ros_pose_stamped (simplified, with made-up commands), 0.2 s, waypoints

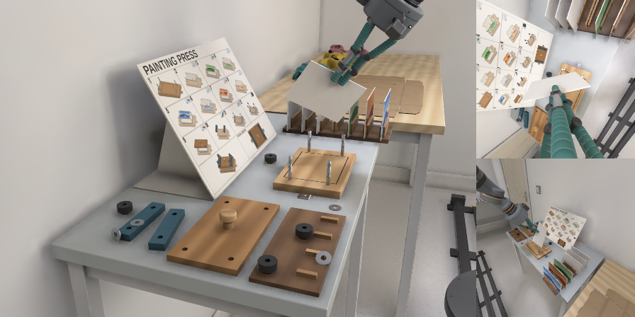R 536 334 211, 58 -6 -81, -44 -87 -24, 7. Base. Camera 372 1311 416, 35 -86 -37, -93 -37 -2
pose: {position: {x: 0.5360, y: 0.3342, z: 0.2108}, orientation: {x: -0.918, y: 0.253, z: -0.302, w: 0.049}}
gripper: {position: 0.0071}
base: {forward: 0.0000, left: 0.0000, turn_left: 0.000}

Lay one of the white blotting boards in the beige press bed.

pose: {position: {x: 0.5167, y: 0.3854, z: 0.1486}, orientation: {x: -0.870, y: -0.183, z: -0.448, w: -0.091}}
gripper: {position: 0.0000}
base: {forward: 0.0000, left: 0.0006, turn_left: 0.000}
